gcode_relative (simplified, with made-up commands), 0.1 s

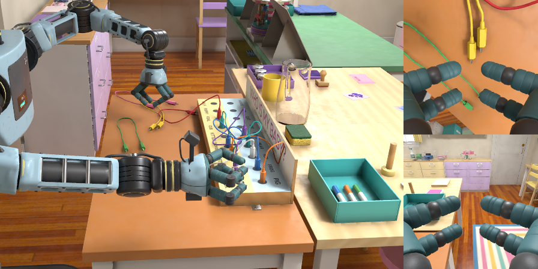R 642 -458 226, 100 0 0, 0 -100 1, 19, tips 19 -18 109, 19 18 109, -19 18 109, -19 -18 109. L 457 261 78, -6 -10 -99, 90 -44 -1, 19, tips 19 18 109, 19 -17 109, -19 -18 109, -19 18 109. Base. Camera 461 -1283 696, 9 90 -42, 100 -9 2

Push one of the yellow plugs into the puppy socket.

T1 G91 G1 X0.0 Y0.0 Z0.0 A0.0 B0.0 C0.0 S18.7
T2 G91 G1 X-4.4 Y-10.5 Z-14.5 A-3.7 B1.8 C0.0 S18.8
